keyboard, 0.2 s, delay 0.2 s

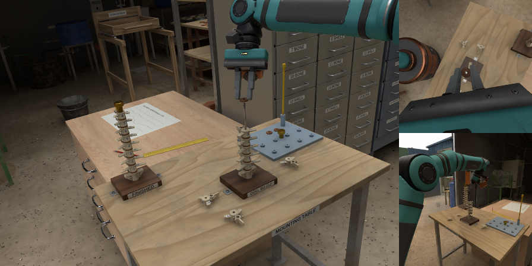R 87 320 876, -16 88 -44, -94 0 35, 22. Camera 605, -4 43 90, 99 10 0

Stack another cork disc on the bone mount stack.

> f4 x3
